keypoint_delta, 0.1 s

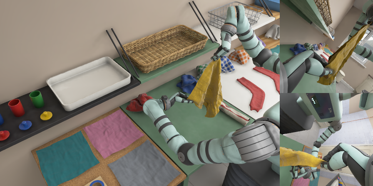R 306 591 919, -53 85 -1, -5 -4 -100, 0, tips 11 32 105, 16 40 105, 2 38 105. L 219 813 895, 96 10 -26, -26 -1 -97, 0, tips 12 -33 105, 20 -37 104, 2 -39 104. Base. Camera 1028, -3 65 76, 100 4 0

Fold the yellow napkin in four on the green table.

R497499495515508518508507510t504516494i500491496m501496498 L494492491503508510501508510t502481493i496507496m501504498 B500500500
